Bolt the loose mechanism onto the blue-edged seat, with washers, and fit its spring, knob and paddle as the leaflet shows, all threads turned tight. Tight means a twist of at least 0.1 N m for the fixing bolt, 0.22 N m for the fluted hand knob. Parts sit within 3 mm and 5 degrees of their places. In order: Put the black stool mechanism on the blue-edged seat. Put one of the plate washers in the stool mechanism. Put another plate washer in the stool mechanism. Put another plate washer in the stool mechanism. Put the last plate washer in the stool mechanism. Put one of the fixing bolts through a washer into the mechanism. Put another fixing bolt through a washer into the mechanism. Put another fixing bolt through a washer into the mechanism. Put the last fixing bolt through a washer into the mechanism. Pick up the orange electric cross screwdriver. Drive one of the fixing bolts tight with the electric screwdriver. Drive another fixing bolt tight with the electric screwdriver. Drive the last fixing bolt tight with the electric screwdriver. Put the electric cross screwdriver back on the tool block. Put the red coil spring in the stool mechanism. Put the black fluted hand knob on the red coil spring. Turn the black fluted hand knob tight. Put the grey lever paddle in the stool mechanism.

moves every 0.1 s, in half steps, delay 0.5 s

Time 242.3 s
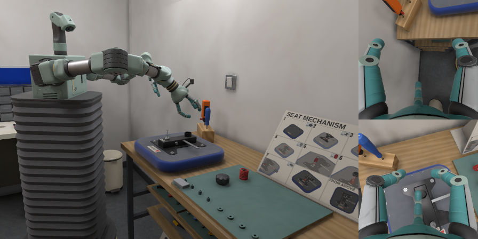C515 R521571561568572513485531406060t500462646i533519647m467519646e438512499 L474559660551581471451499413142t500582647i571459647m429459647e394546714

B503492502
B508486504
B516473508
B523461512
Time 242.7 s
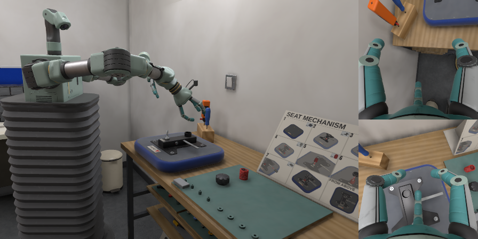C515 R524571546567572516488531406060t500462646i533519647m467519646e444512483 L474559644552581473454499411142t500582647i571459647m429459647e392546696

B528451514
B531445515
B533443516
B532445516
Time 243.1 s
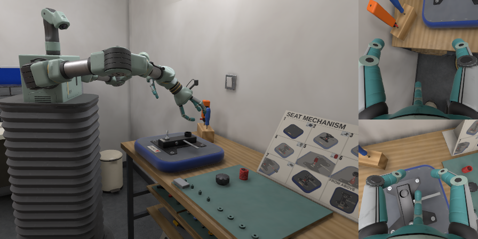C515 R525570545567572516489531405060t500462646i533519647m467519646e446512478 L474560642552581472455498411142t500582647i571459647m429459647e393546691

B529451515
B523459512
B517470509
B510482505
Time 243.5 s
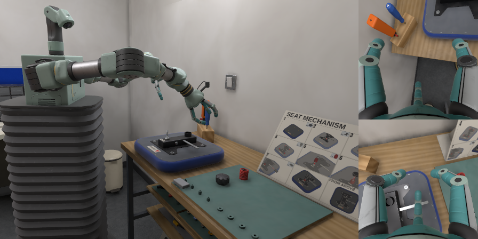C515 R539572532566573519493531405060t500462646i533519647m467519646e461513464 L484560627553581475458499409142t500582647i571459647m429459647e401546675

hold
hold
hold
hold
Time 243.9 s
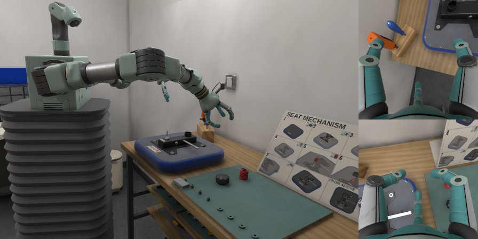C515 R553571521565573522497531405060t500462646i533519647m467519646e478512450 L494560614554581477462499407142t500582647i571459647m429459647e408546658

hold
hold
hold
hold
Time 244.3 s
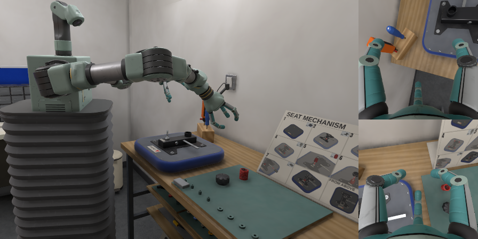C515 R555571519565572522498531405060t500462646i533519647m467519646e481512446 L496559611554581477463499407142t500582647i571459647m429459647e409546655

hold
hold
hold
hold
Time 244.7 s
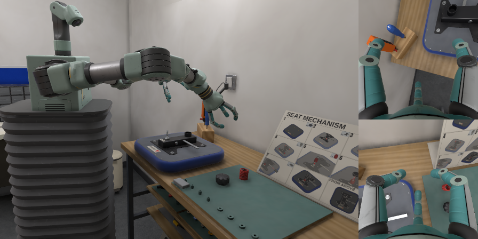C515 R555571519565573522497531405060t500462646i533519647m467519646e481512447 L496560611554581477463499407142t500582647i571459647m429459647e410546654

hold
R495506471509512505500
R492514448518524509500
R492522428525536514500
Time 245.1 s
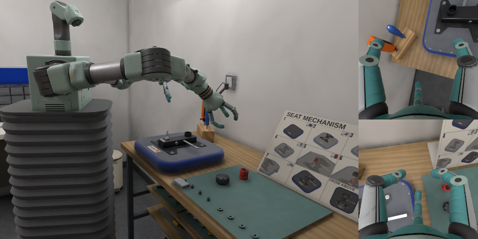C515 R555571519565572522498531405060t500462646i533519647m467519646e481512447 L496560612554581477463499407142t500582647i571459647m429459647e410546654

R494528420529540517500
R499534420529542519500
R503540420528542520500
R509548418528542520500
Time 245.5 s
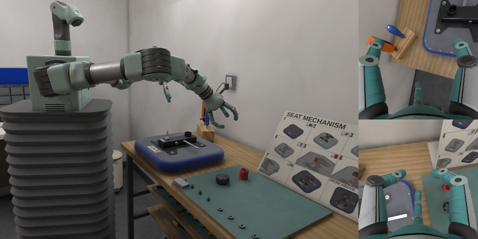C515 R555571519565573522497531405060t500462646i533519647m467519646e481512446 L496560611554581477463499407142t500582647i571459647m429459647e410546654

R511556414527542523500
R513568409528540522500
R514578406529538523500
R519582406530536525500
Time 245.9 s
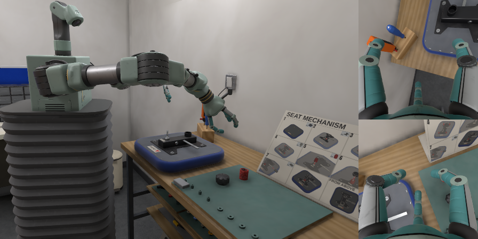C515 R554575508563575519476543413060t500462646i533519647m467519646e480516438 L496559611554581477463499407142t500582647i571459647m429459647e410546654

R519584411531536527500
R520576428530534530500
R517566445529530528500
R511544468521522521500
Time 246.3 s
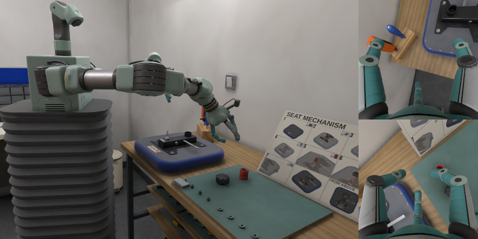C515 R556584496558579517453550428060t500462646i533519647m467519646e478523431 L496560611554581477463499407142t500582647i571459647m429459647e410546654

hold
hold
R496500497503502501500
hold
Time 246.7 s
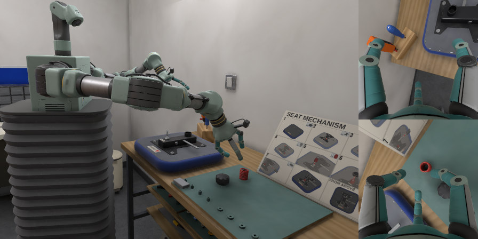C515 R559597482550584520433552447060t500462646i533519647m467519646e476533426 L496560611554581477463499407142t500582647i571459647m429459647e410546654

hold
R509520505
R518538509
R522550514
